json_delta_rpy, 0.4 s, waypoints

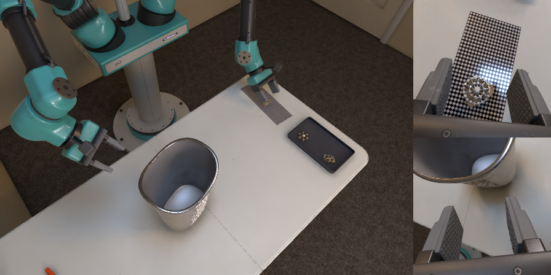R 728 -454 313, 52 44 -74, 41 -88 -23, 50. L 715 207 51, 76 3 -65, 3 -100 0, 63. Camera 1149 -512 963, -41 36 -84, 65 76 1

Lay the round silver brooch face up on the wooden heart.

{"right": {"position": {"x": 0.1, "y": 0.0, "z": -0.1}}, "left": {"position": {"x": -28.8, "y": -33.3, "z": 75.9}, "grip": 0.85}}
